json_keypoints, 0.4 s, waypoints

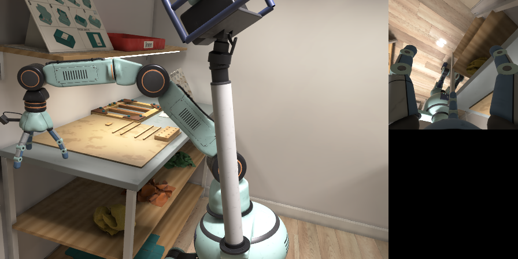R 549 230 97, 0 0 -100, 1 -100 0, 142, tips 0 -82 147, 71 42 146, -71 41 147. Base. Camera -139 988 534, 23 -93 -31, -96 -27 12
{"arm": {"points": [548.7, 229.6, 217.2, 548.0, 310.7, 97.2, 549.2, 148.6, 97.1], "thumb": [0.0, -82.3, 146.7], "index": [70.8, 41.5, 146.1], "middle": [-71.0, 40.8, 146.8]}, "base": [0.0, 0.0, 0.000]}

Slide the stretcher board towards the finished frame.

{"done": true}
